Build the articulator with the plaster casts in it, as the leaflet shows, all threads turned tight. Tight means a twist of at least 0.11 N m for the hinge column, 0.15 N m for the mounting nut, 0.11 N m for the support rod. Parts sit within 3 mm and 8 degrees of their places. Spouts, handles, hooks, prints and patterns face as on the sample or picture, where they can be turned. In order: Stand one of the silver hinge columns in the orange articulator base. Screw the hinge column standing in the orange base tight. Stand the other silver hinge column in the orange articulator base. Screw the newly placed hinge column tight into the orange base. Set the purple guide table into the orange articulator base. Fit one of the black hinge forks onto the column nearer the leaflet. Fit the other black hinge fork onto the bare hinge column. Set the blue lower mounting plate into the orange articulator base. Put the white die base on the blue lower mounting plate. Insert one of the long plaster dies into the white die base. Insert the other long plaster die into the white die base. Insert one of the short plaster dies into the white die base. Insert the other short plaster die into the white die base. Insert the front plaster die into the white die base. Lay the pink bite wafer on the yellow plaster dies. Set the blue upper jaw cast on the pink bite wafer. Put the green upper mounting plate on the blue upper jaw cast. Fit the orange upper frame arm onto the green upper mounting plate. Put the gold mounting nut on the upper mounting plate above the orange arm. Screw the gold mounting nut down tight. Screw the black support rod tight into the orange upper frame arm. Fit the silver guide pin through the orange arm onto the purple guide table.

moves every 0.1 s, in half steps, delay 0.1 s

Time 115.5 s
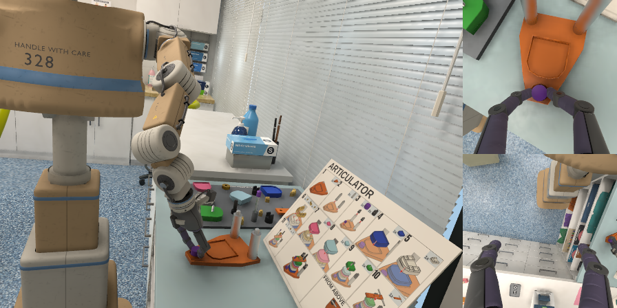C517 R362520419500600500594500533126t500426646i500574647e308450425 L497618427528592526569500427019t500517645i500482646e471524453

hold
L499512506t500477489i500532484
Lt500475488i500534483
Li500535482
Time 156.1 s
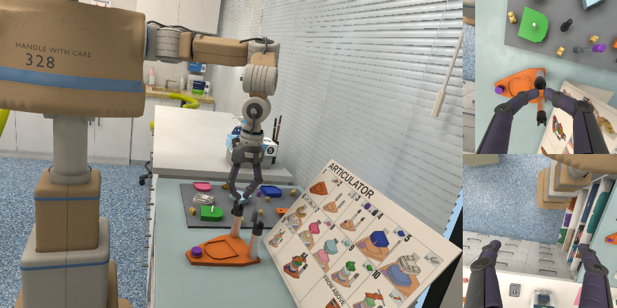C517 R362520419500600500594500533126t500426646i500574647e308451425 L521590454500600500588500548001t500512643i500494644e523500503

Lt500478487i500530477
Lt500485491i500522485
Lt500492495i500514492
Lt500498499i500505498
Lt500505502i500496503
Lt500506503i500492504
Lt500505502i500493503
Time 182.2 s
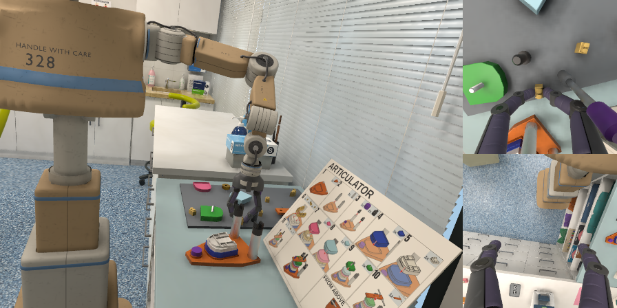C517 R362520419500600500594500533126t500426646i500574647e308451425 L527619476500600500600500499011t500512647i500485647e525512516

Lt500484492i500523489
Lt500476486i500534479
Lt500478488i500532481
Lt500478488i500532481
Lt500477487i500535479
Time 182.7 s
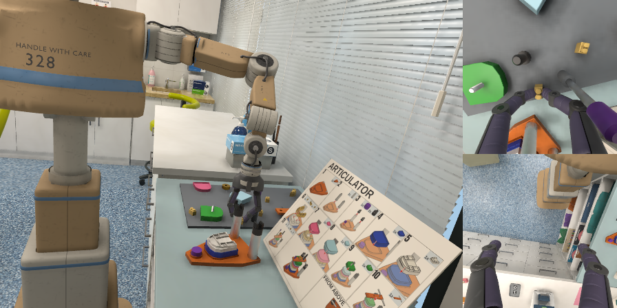C517 R362520419500600500594500533126t500426646i500574647e308451425 L527619476500600500600500499007t500510645i500487646e525512516

L496490501t500476486
L496478501
L496456499500502500500
L499434496
L495414489500508500500i500536478
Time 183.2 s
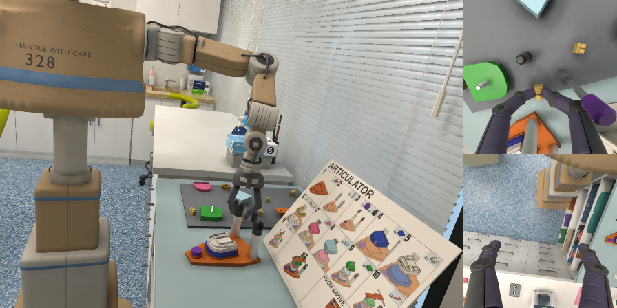C517 R362520419500600500594500533126t500426646i500574647e308451425 L526615476500600500600500499006t500510645i500487646e525510518

L492400481500514500500
L490398466500524500500
L488406454502534500500
L484420439502542500500e496460443
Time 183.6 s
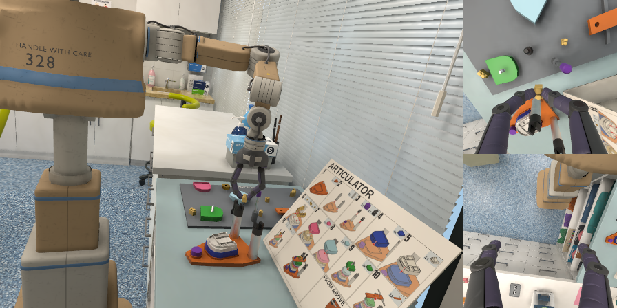C517 R362520419500600500594500533126t500426646i500574647e308451425 L526599473500600499600500492006t500510645i500487646e526504520

L481442429502548500500
L482462423500554500500
L480482423500556500500
L482502423500556500500
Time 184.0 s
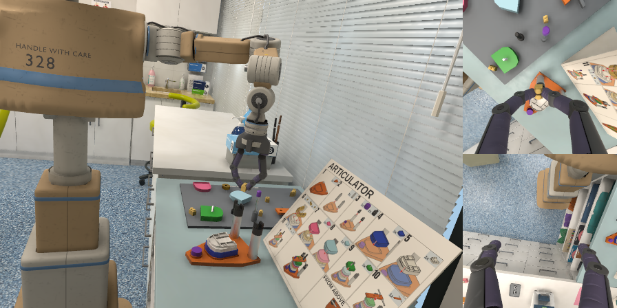C517 R362520418500600500594500533126t500426646i500574647e308451425 L523584457500600500590500457006t500510645i500487646e524498508

L482518425500554498500
L481536429498552498500
L481552433498548500500
L487562448498538500500
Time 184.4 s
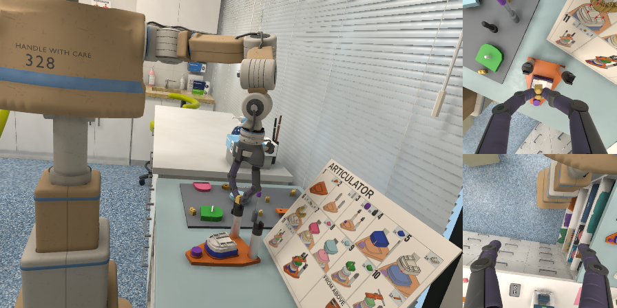C517 R362520419500600500594500533126t500426646i500574647e308451425 L520588442500600501567501426006t500510645i500487646e519498491

L489568462498528500500
L493562477498518498500
L495546491
L498526500498502500500
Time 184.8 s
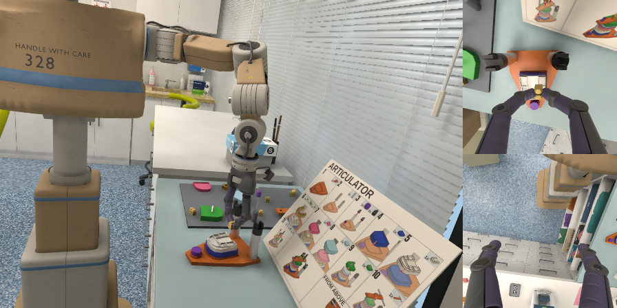C517 R362520418500600500594500533126t500426646i500574647e308451425 L518602433500600501550501413006t500510645i500487646e513505480

L500508502498500500500
hold
L498496502
hold
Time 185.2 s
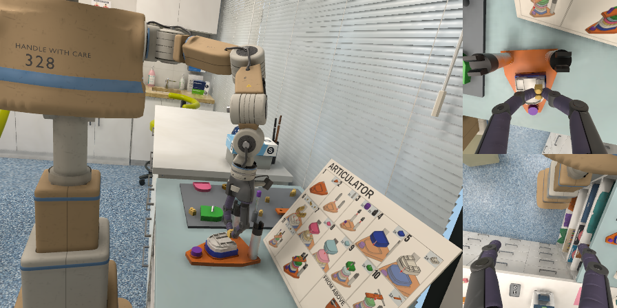C517 R362520419500600500594500533126t500426646i500574647e308451425 L518605432500600500549500413006t500510645i500487646e512508479

L498502502
L498510500502500498500
L498516498
L498516498502498498500
L498516502
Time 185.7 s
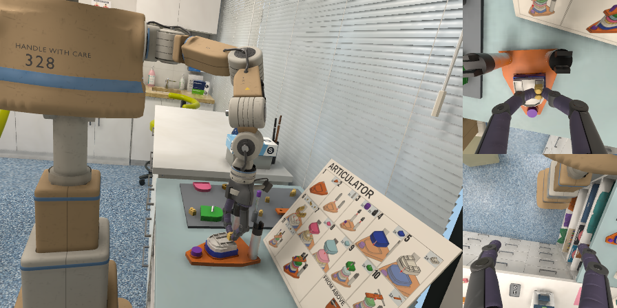C517 R362520419500600500594500533126t500426646i500574647e308451425 L518608431501600501548501413006t500510645i500487646e511509477

L497512504
L497508504
L497508504t500476487i500537477
L497510504
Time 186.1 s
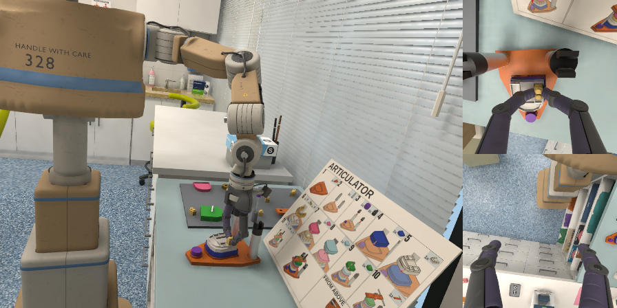C517 R362520419500600500594500533126t500426646i500574647e308451425 L518611431501600502549501413006t500510645i500487646e510511476

L497512504i500537476
L498510502
Lt500476486i500537476
Lt500474485i500539475
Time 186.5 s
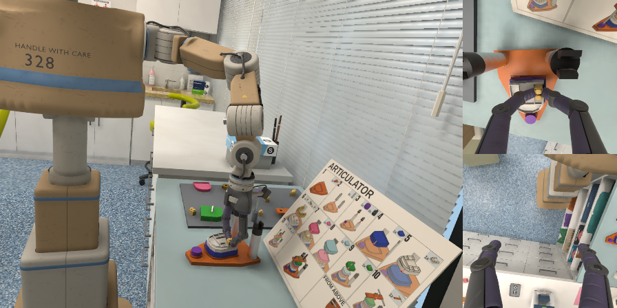C517 R362520419500600500594500533126t500426646i500574647e308451425 L518612431501600502549501413006t500510645i500487645e509512476

Li500539474
Li500540474
hold
hold
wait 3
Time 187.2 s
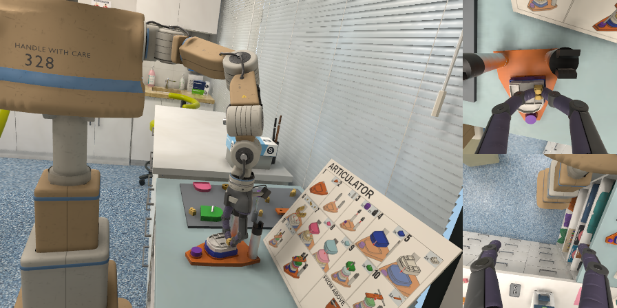C517 R362520419500600500594500533126t500426646i500574647e308451425 L518612431501600502549501413006t500509645i500487645e509512475

hold
hold
hold
hold
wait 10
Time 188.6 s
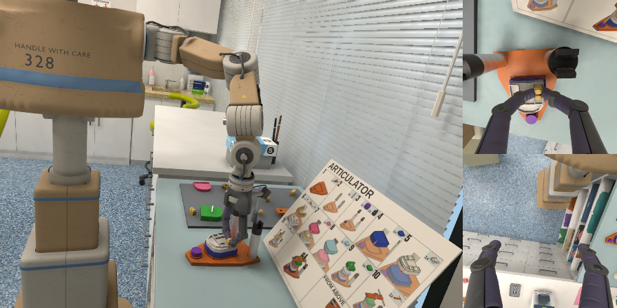C517 R362520419500600500594500533126t500426646i500574647e308451425 L518612431501600502550501413006t500509645i500487645e509512475

hold
hold
hold
hold
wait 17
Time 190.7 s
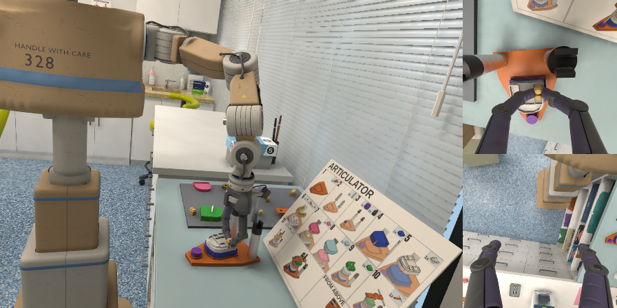C517 R362520419500600500594500533126t500426646i500574647e308451425 L518612431501600502550501413006t500509645i500487645e509512475

hold
hold
hold
hold
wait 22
